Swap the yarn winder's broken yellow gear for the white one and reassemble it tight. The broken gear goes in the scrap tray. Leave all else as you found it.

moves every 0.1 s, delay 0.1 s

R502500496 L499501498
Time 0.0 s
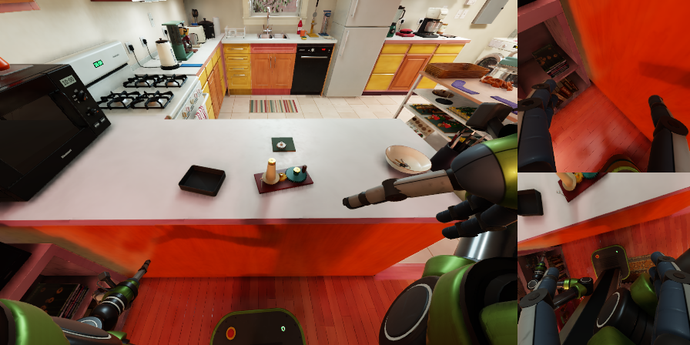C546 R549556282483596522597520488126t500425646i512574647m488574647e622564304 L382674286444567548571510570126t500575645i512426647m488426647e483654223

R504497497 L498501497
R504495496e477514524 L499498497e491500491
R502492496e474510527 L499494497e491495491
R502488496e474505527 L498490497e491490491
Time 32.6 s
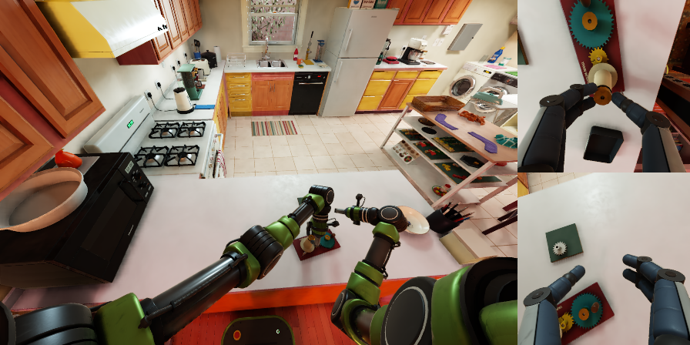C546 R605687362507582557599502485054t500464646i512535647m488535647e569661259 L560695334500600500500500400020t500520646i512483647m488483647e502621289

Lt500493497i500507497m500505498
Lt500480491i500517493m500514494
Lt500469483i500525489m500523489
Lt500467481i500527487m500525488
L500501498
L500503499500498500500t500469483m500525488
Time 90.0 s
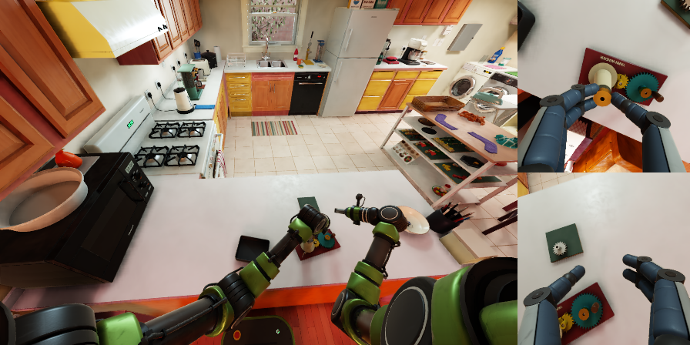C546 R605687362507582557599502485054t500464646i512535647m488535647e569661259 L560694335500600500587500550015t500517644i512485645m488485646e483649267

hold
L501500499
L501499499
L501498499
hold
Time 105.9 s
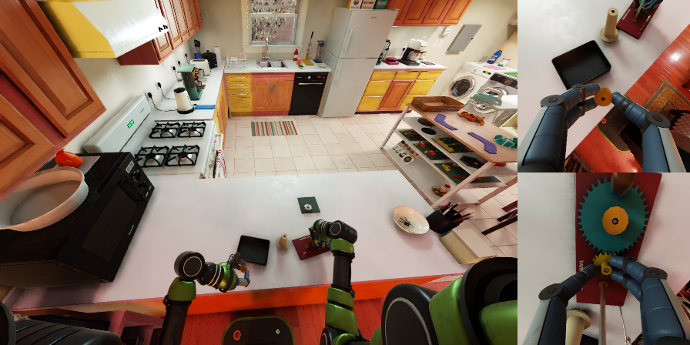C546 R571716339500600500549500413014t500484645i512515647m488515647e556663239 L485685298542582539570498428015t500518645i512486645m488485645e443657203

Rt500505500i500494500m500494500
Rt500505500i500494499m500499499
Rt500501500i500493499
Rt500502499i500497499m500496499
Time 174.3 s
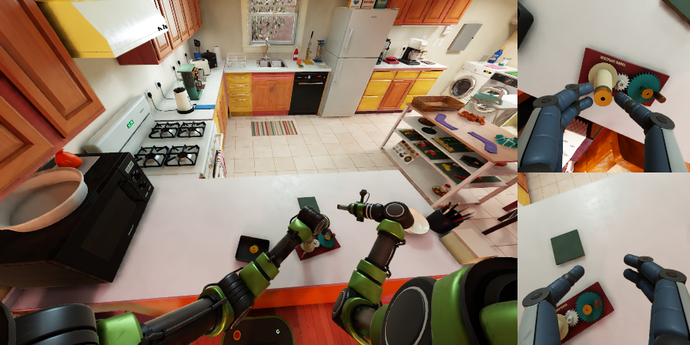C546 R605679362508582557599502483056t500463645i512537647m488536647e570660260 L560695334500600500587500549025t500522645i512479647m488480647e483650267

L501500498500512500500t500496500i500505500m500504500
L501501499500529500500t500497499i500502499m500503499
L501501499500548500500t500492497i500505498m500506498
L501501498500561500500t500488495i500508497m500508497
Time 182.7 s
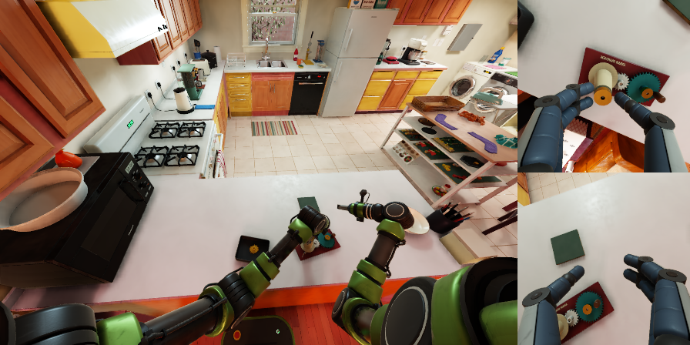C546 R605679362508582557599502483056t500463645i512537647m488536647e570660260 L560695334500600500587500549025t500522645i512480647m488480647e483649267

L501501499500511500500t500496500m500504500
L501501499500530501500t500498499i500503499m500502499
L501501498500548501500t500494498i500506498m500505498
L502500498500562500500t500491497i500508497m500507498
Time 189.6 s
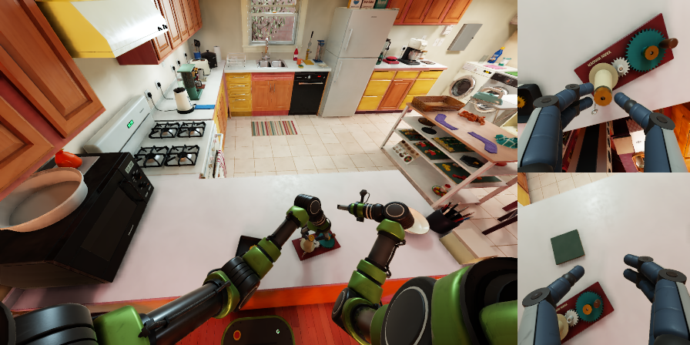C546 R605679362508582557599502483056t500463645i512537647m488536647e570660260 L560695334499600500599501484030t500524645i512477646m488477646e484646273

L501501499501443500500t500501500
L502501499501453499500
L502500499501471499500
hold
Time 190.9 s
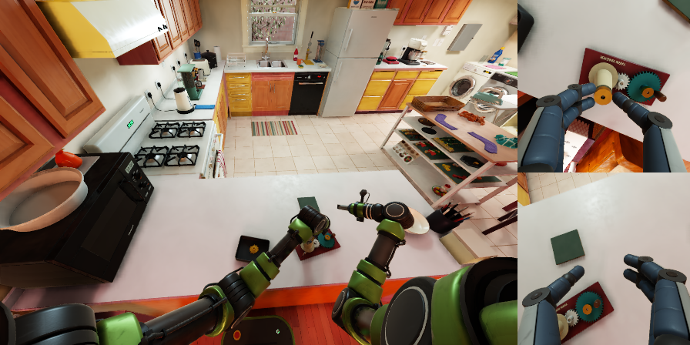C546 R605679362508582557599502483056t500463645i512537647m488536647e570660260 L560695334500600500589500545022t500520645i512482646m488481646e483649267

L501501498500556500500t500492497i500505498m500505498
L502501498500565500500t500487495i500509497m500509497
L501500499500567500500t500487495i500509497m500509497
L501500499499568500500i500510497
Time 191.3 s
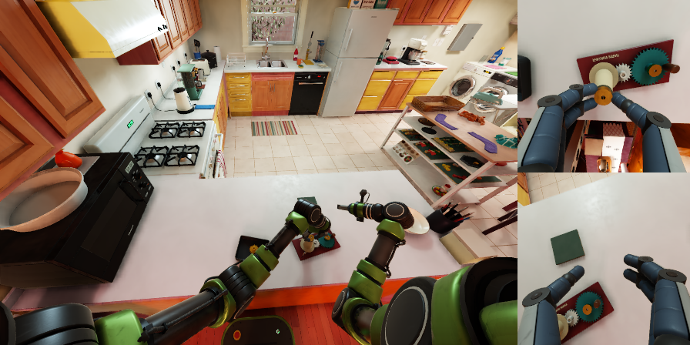C546 R605679362508582557599502483056t500463645i512537647m488536647e570660260 L560695334499600500598501481016t500518644i512483645m488485645e486644275

L501500499499568499500
L501500499499568499500t500488496m500507498
L501499499499567500500
L501499498499567500500
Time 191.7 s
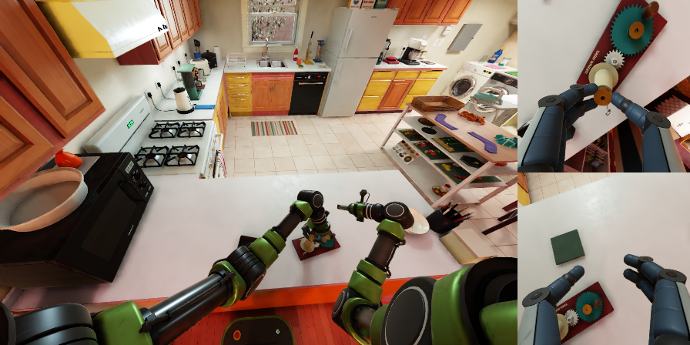C546 R605679362508582557599502483056t500463645i512537647m488536647e570660260 L560695334500600501554501416016t500517644i512484645m488485645e495632285

L501499497499555501500
L500499497499534501500
hold
hold
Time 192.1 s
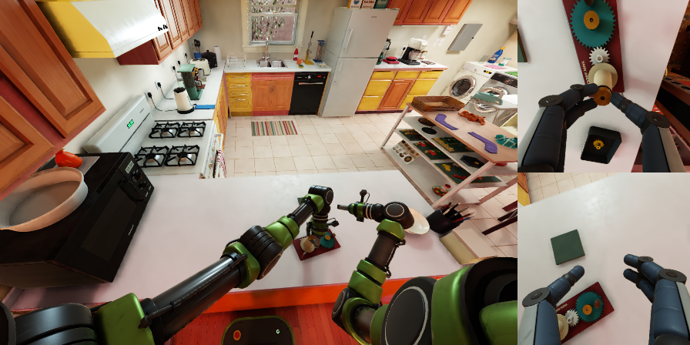C546 R605679362508582557599502483056t500463645i512537647m488536647e570660259 L560695334500600499498499400016t500517644i512484646m488485645e503620290

L501499498501501500500
hold
hold
L501499498
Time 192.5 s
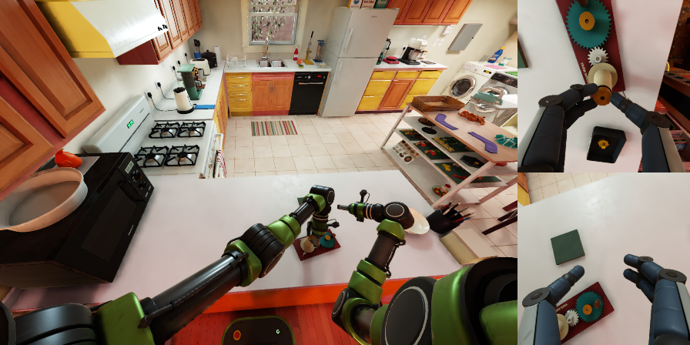C546 R605679362508582557599502483056t500463645i512537647m488536647e570660259 L560695334500600500496500400016t500517644i512484646m488485645e503620290

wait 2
L501499498500498501500t500494498i500505499m500504499
L501499498501493500500t500501500i500501500m500501500
L501500499501477500500t500502500i500499500m500499500
L502500499501460500500t500502500i500497500m500497500
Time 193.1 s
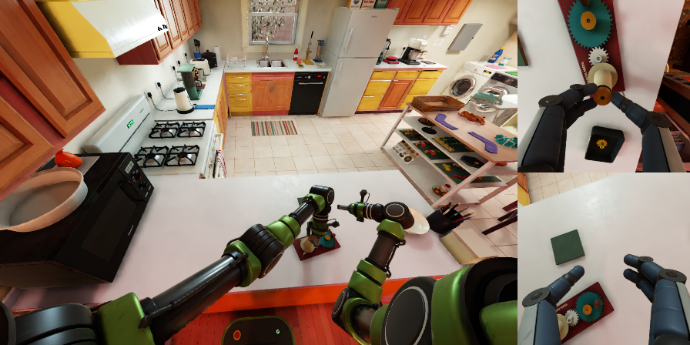C546 R605679362508582557599502483056t500463645i512537647m488536647e570660259 L560695334500600500505500400019t500519645i512483646m488484646e501623289

L501501499500447500500t500503500i500496500m500496500
L501501498500443500500
L500501498500442500500
L501501498500443500500t500502500i500498500m500497500
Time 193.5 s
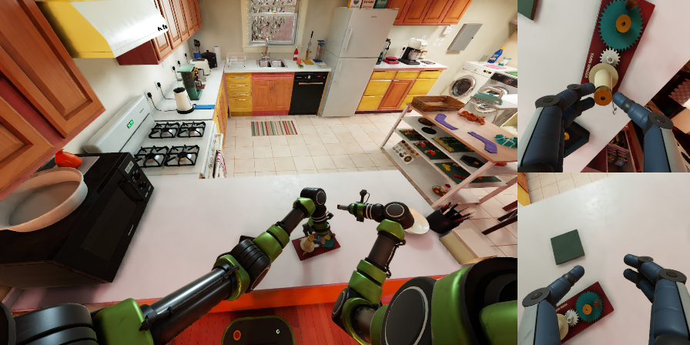C546 R605679362508582557599502483056t500463645i512537647m488536647e570660259 L560695334499600500565501424025t500522645i512479646m488480646e492636282

L501501499500443500500t500502500i500498500
L501501499500443500500i500498500
L501501499500442500500t500502500m500498500
L501501498501442500500t500501501m500499501
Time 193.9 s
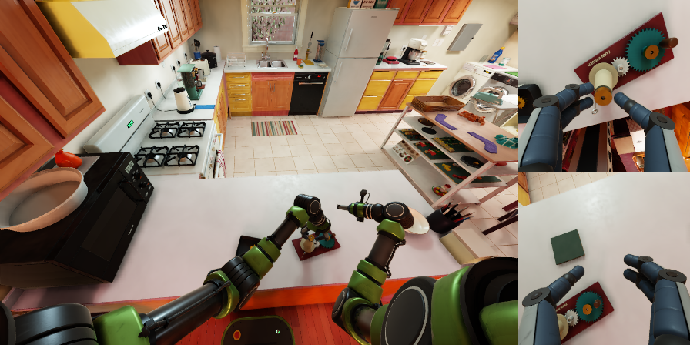C546 R605679362508582557599502483056t500463645i512537647m488536647e570660260 L560695334499600500599501483030t500524645i512477646m488477646e485645274

L501501498501442500500m500499501
L502501499501446500500
L502500499501462499500
hold
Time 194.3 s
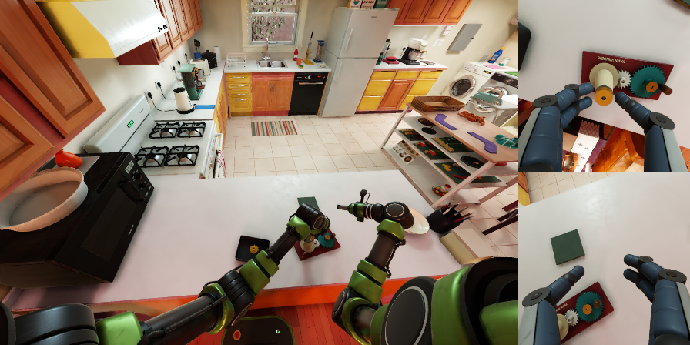C546 R605679362508582557599502483056t500463645i512537647m488536647e570660260 L560695335500600500589500545031t500525646i512477646m488476647e483649267

L502501499500494500500
hold
hold
L501501498500501500500t500495500i500504501m500505500
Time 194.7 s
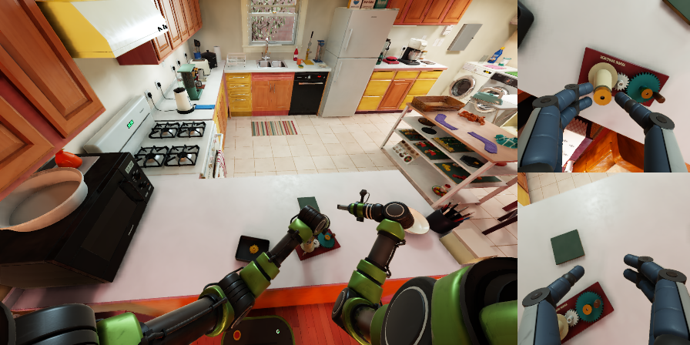C546 R605679362508582557599502483056t500463645i512537647m488536647e570660260 L560695335500600500587500550031t500525646i512477646m488476647e483649267

L501500498500503500500t500494500
L501500498500506500500t500494500i500505500m500506500
L501501499500512500500t500498499i500502499m500501499
L500501499500529501500t500495498i500504499m500504499
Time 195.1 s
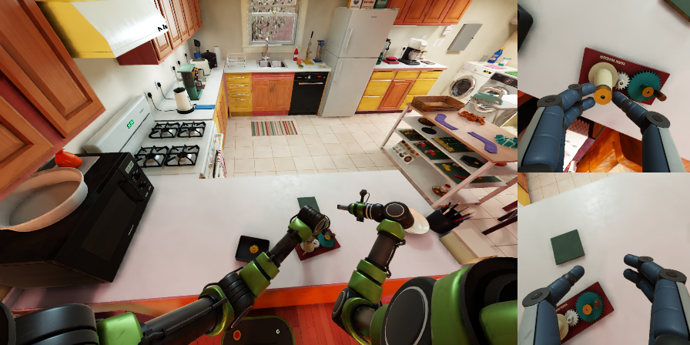C546 R605679362508582557599502483056t500463645i512537647m488536647e570660260 L560695334500600500590500544021t500519646i512481647m488482647e483649267

L500501498500548501500t500489495i500508497m500508497
L501501498500561500500t500483493i500512496m500512496
L501501498500567499500t500483493m500511496
L501500498499568499500m500511496
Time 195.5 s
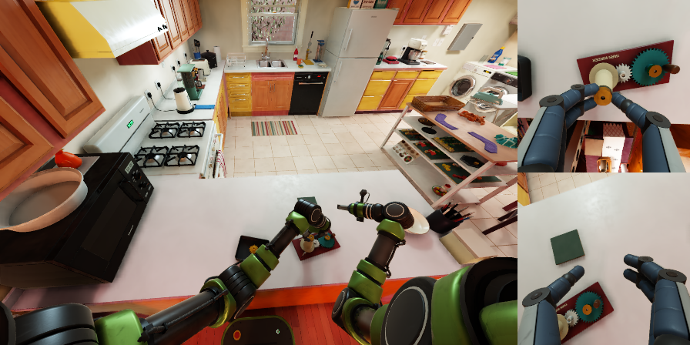C546 R605679362508582557599502483056t500463645i512537647m488536647e570660260 L560695334499600501598501482016t500517644i512485645m488484646e485645273

L501500498499568500500
L501500498499568500500
L500500498499568500500
L500499498499568500500
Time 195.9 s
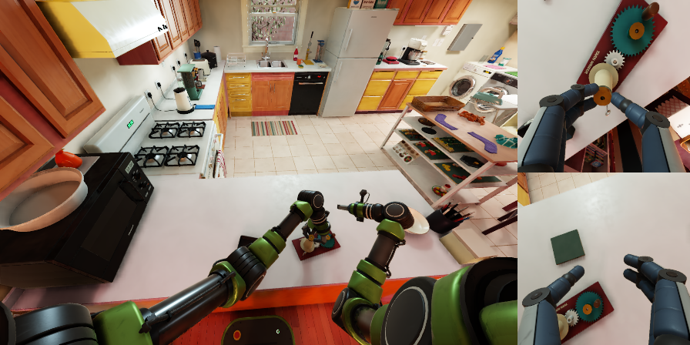C546 R605679362508582557599502483056t500463645i512537647m488536647e570660260 L560695334500600501554501416016t500517644i512485645m488484646e493634284

L500499498499564500500
L500499497498545501500
L500499497499524501500
hold
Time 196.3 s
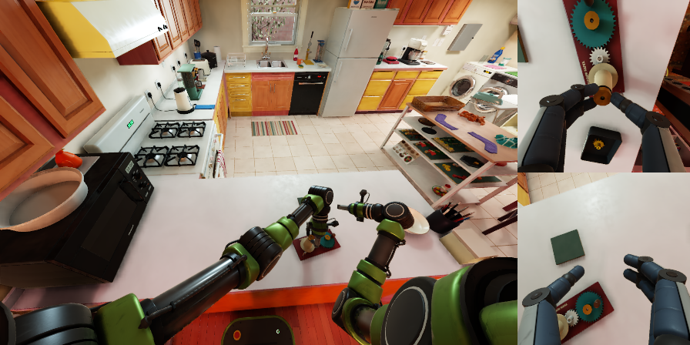C546 R605679362508582557599502483056t500463645i512537647m488536647e570660259 L560695334500600500498500400016t500517644i512485646m488484646e502620290

hold
hold
L501499498500498500500t500489496i500508497m500509497
L501499498500493500500t500496499i500503499m500503499
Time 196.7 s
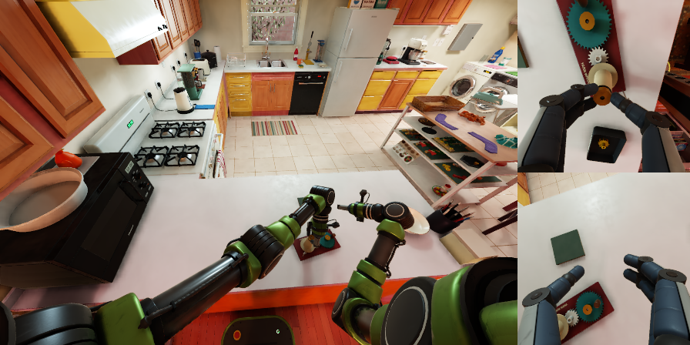C546 R605679362508582557599502483056t500463645i512537647m488536647e570660259 L560695334500600500497500400016t500517644i512484646m488483646e503620289

L501500499500477500500t500501500i500499500m500499500
L501500499500460500500t500502500i500498500m500498500
L501500499500448500500t500503500i500496500m500497500
L500500498500444500500t500503500i500496500m500497500
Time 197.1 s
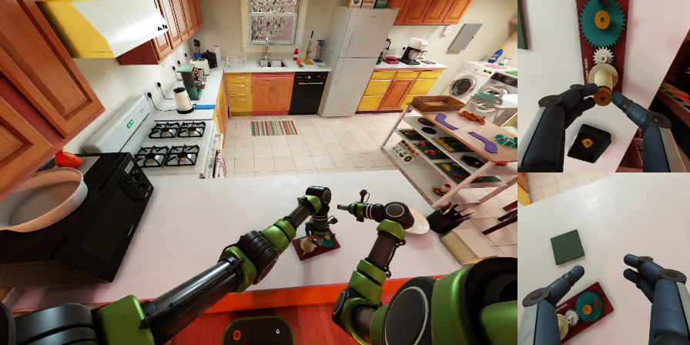C546 R605679362508582557599502483056t500463645i512537647m488536647e570660259 L560695334500600500535501406021t500520645i512482646m488481646e496629286

L501501498500443500500t500503500
L501501498500443500500
L501501499500442500500i500497500m500498500
L501501499500442500500t500502500
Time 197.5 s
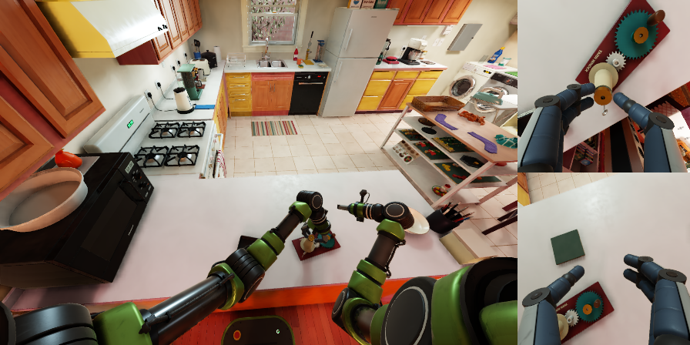C546 R605679362508582557599502483056t500463645i512537647m488536647e570660260 L560695334499600500587501451027t500523645i512479646m488478646e488641278

L501501498500442500500m500498500
L501501498501443500500i500498501
L501501499501443500500
L502501499501446499500
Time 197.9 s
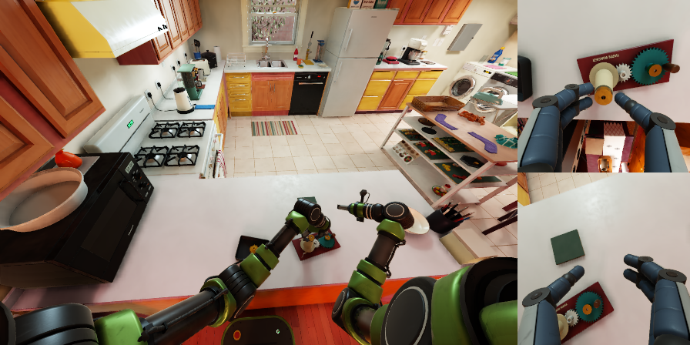C546 R605679362508582557599502483056t500463645i512537647m488536647e570660260 L560695334499600500598501518031t500524645i512476646m488477646e483648270

L502501499501462499500
hold
L502501499500494500500t500500501
L501501499
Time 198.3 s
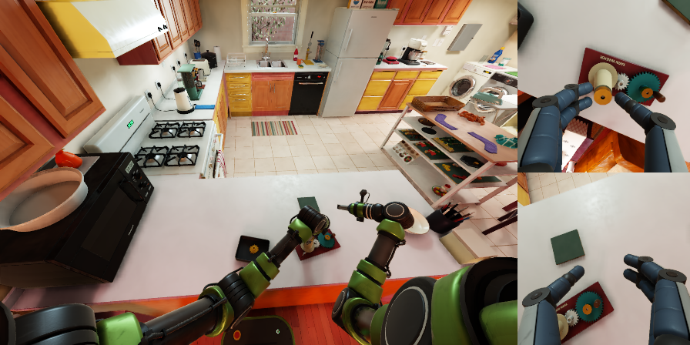C546 R605679362508582557599502483056t500463645i512537647m488536647e570660260 L560695335500600500587500550031t500525645i512476647m488477646e483650267

hold
Lt500496500i500505500m500504500
L501501498500501501500t500494500
L501501498500502501500t500494500i500505500m500504501
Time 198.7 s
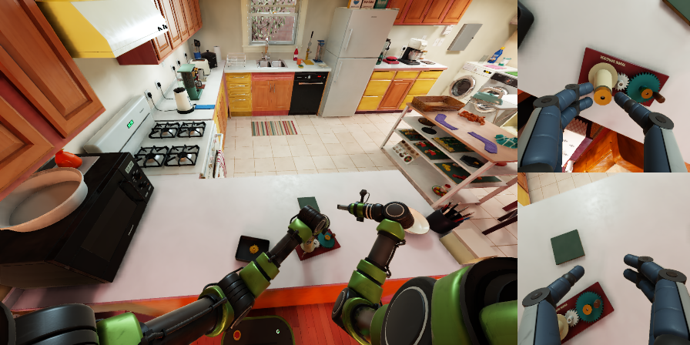C546 R605679362508582557599502483056t500463645i512537647m488536647e570660260 L560695335500600500587500550025t500521646i512479647m488479646e483649267

L501501498500506500500t500495500i500505500m500504500
L501501498500512500500t500498499i500501500m500501500
L501501498500530500500t500494498i500503499m500503499
L501501498500548501500t500489495i500507497m500506497
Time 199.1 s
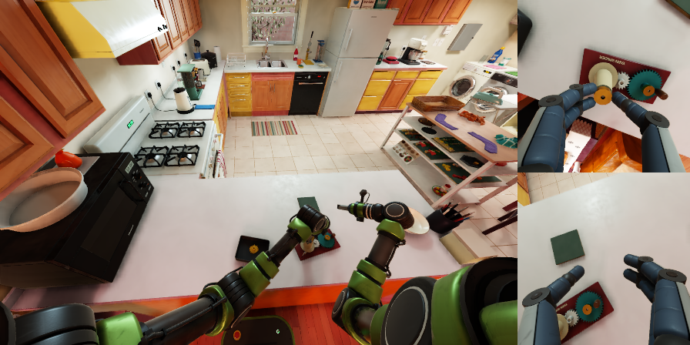C546 R605679362508582557599502483056t500463645i512537647m488536647e570660260 L560695334499600500593501536020t500519646i512482647m488482646e483649268

L501501498500561500500t500484493i500511496m500510496
L501500498499566500500t500483493i500510496m500509497
L501500497499568499500i500510496m500509497
L500499498499569499500
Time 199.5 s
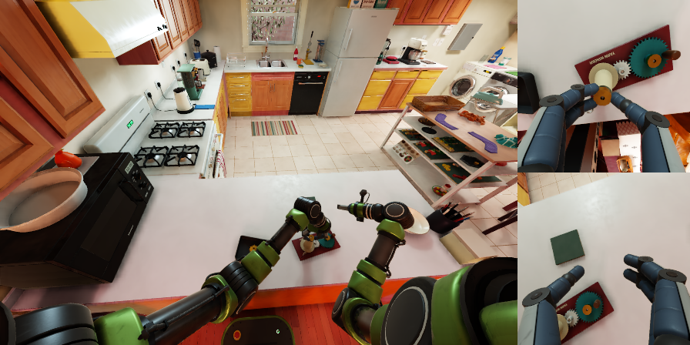C546 R605679362508582557599502483056t500463645i512537647m488536647e570660259 L560695334499600500593501463016t500517645i512483646m488484645e486643276

L501500499500488500500i500512496
L502500501i500515495m500506498
hold
hold
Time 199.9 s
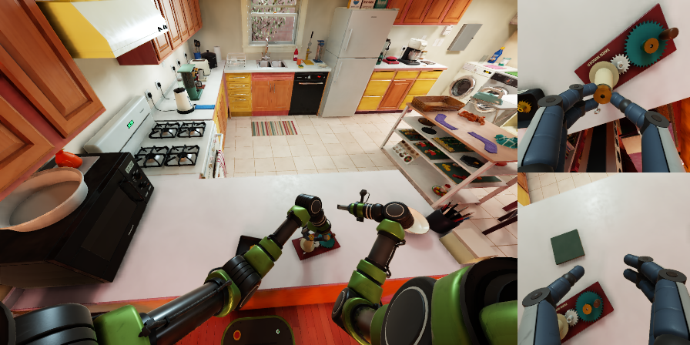C546 R605679362508582557599502483056t500463645i512537647m488536647e570660260 L560695334498600500595502470015t500516644i512483646m488486645e486644275

hold
L502500502501497499500t500489496i500510497m500504499
L502499503501493499500t500497499i500503499m500501499
L501499503501475499500t500501500i500499500m500499500
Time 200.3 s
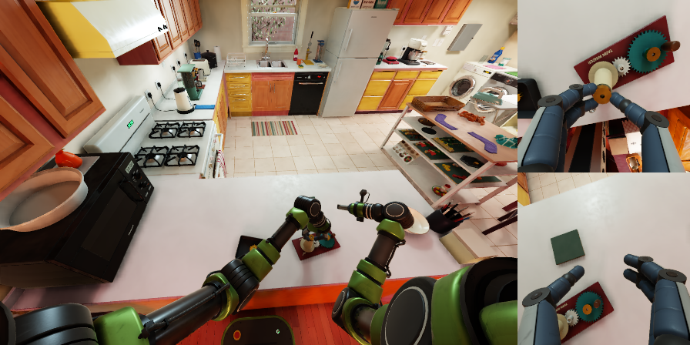C546 R605679362508582557599502483056t500463645i512537647m488536647e570660260 L560695334499600500597501475016t500517645i512482646m488485645e485645275

R501501499 L501499503501455500500t500502500i500498500m500499500
L501500503501441500500t500503500i500496500m500497500
L501500502501440499500t500502500m500497500
L502500500501457498500t500502500
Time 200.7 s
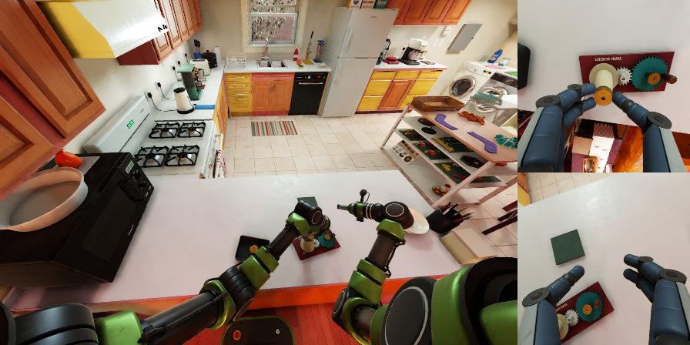C546 R605679362508582557599502483056t500463645i512537647m488536647e570660260 L560695335499600500594501534023t500521645i512479646m488481646e483649269

Lm500499500
hold
L502501498
L502501498500500501500
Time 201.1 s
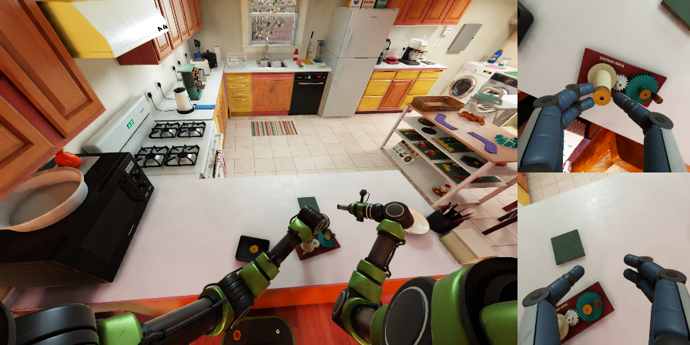C546 R605679362508582557599502483056t500463645i512537647m488536647e570660260 L560695335501600501586499551026t500522645i512478646m488480646e483650267

hold
L501501499
hold
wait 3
Lt500496500i500504500m500503501
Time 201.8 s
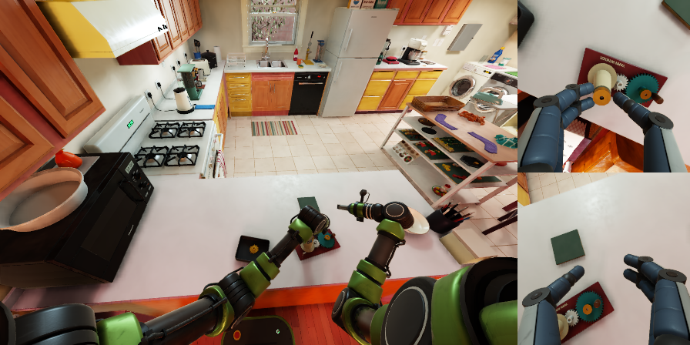C546 R605679362508582557599502483056t500463645i512537647m488536647e570660260 L560695335500600501586500551026t500522645i512478646m488480646e483649267

hold
Lt500496500i500504500m500503500
Lt500496500i500504500m500499500
Lt500501500i500504500
Lt500495498i500503499m500505499
Lt500483493i500512495m500515495
Lt500476488i500518492m500520492
L501502498500501500500t500478489
